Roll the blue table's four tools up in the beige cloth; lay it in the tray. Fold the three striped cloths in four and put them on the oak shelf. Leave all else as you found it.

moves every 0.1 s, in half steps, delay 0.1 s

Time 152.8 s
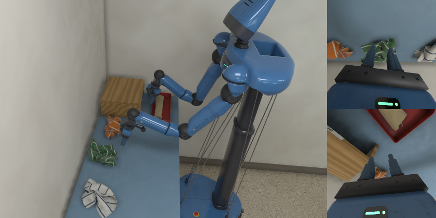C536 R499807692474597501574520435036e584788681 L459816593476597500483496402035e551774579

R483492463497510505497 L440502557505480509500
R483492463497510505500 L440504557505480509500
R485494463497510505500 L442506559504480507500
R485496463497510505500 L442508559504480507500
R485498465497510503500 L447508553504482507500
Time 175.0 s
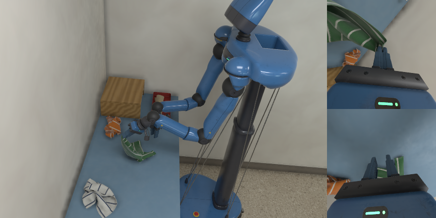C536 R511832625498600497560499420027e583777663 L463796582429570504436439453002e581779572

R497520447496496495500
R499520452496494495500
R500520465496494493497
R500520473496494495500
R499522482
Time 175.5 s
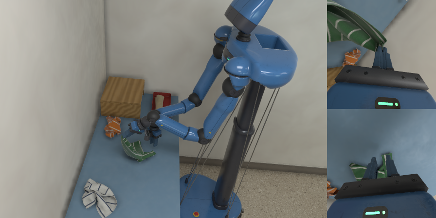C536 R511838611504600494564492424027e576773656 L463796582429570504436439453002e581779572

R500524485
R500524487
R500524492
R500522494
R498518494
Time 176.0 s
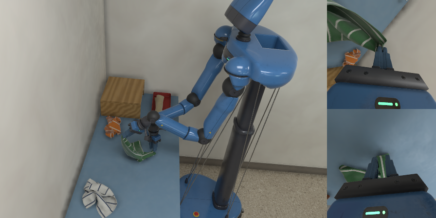C536 R510845607505600493565491425024e573771653 L463796582429570504436439453002e581779572

R499516498
R500512500499500498500
R500510500
R500508500
R500506500
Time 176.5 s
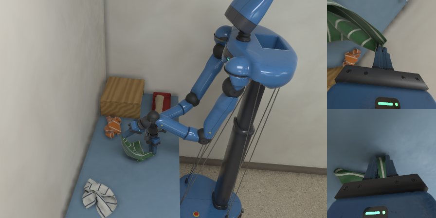C536 R510849606506600493565491425024e572770652 L463796582429570504436439453002e581779572

R500504500
hold
hold
R504500499500500500496
R505500496500500500493
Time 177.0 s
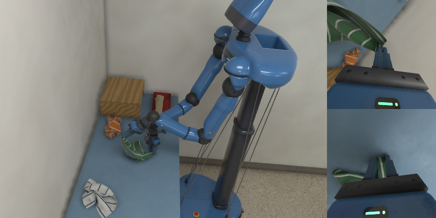C536 R510850606506600493565491425024e571769652 L463796582429570504436439453002e581779572

R503500497
R503500497
R503500497
R503500497500500500493
R503500497
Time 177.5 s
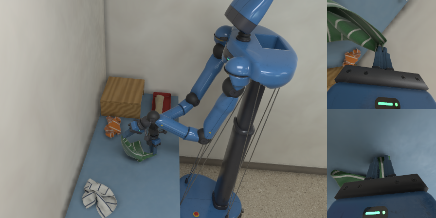C536 R511850605506600493565491425011e572770652 L463796582429570504436439453002e581779572

R503500497500500500497
hold
R500500500500500500505
R500500500500500500495
hold
hold
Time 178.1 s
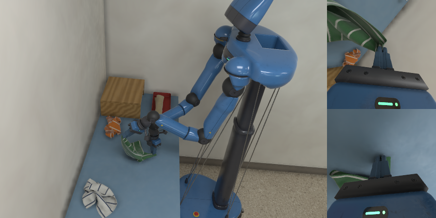C536 R512850605506600493565491425006e572770651 L463796582429570504436439453002e581779572

R502500499500500500497
R502500499500500500507
hold
hold
hold
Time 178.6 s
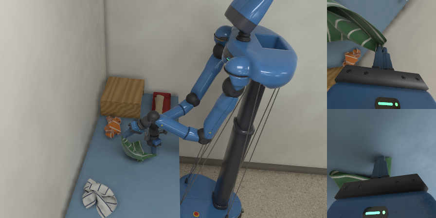C536 R512850604506600493565491425004e572770651 L463796582429570504436439453002e581779572

hold
hold
R500500500500500500497
hold
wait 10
R500488506
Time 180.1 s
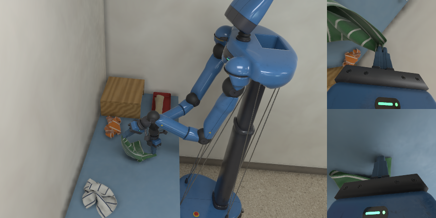C536 R512850604506600493565491425000e572770651 L463796582429570504436439453002e581779572

R500476513
R500474515
R501476516
R498474515
R498476515
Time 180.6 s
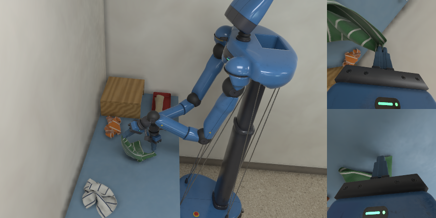C536 R512844608506600493565491425000e574771654 L463795582429570504436439453002e581779572

R500486508
hold
R500498500
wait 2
R500500500
R500502494501502502510
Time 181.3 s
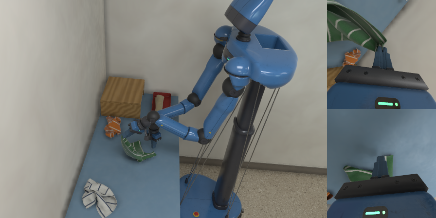C536 R511841609506600493565491425000e575772655 L463796582429570504436439453002e581779572

R500504485503502503509
R500506479503502503514
R500508477503502503500
R501510481506502505512
R500508485506502505500
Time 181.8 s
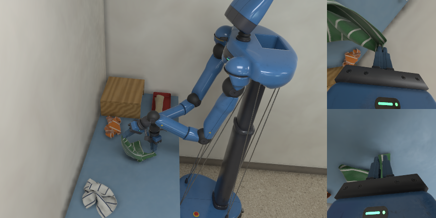C536 R511844604503600497564496423022e574771652 L463796582429570504436439453002e581779572

R499508490503502503507
R500510492503502503500
R501512496503502503500
R499512498
R500512500
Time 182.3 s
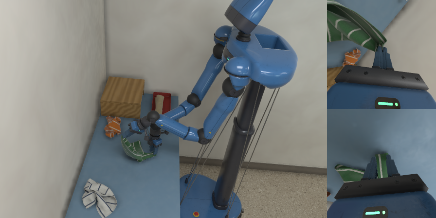C536 R511846603500600499562500422029e574770650 L463796582429570504436439453002e581779572

R500514500
R500516500
R500514500
R500510500
hold
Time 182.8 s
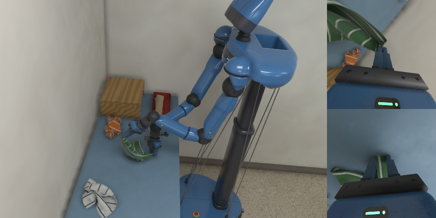C536 R511850602500600499562499422029e572769649 L463795582429570504436439453002e581779572

R502504501
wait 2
R502504501502500499495
hold
R504506499500500500493
R504506499500500500493
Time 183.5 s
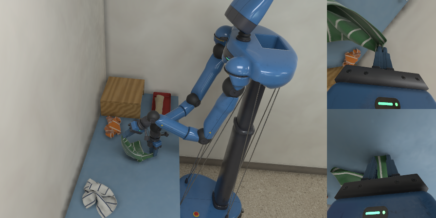C536 R511850602500600499562500422024e572769649 L463795582429570504436439453002e581779572

hold
R502506501502500499497
hold
hold
R502506501499500498495
